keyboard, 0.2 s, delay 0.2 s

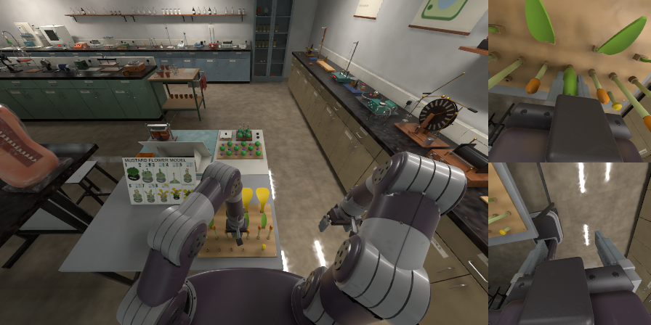R 373 669 292, 0 100 0, 100 0 0, 94. L -36 838 335, 0 100 0, 100 0 0, 25. Base. Camera 898, 0 70 71, 100 0 0

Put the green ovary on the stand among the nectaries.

L> r11 x10
